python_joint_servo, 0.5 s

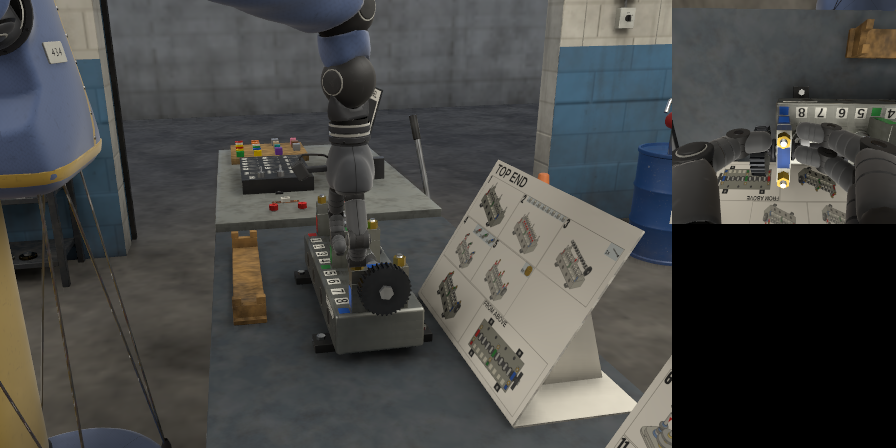R joints 116 63 -126 110 -73 6 44, 677 -483 174, 1 0 -100, -1 100 0, 27, tips 0 -26 158, 15 23 160, -15 24 160. Torso joints 743. Base. Camera 561 -1335 513, 10 94 -31, 99 -11 -2
arm.servo_j([2.019, 1.093, -2.207, 1.918, -1.281, 0.098, 0.768])
arm.gripper.move(0.027)
arm.move_thumb(0.000, -0.026, 0.158)
arm.move_index(0.015, 0.023, 0.160)
arm.move_middle(-0.015, 0.024, 0.160)
torso.move(0.743)
base.move(0.000, 0.000, 0.000)

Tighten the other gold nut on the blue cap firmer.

arm.servo_j([2.000, 1.090, -2.209, 1.908, -1.265, 0.089, 0.736])
arm.gripper.move(0.026)
arm.move_thumb(0.000, -0.026, 0.159)
arm.move_index(0.015, 0.024, 0.160)
arm.move_middle(-0.015, 0.023, 0.160)
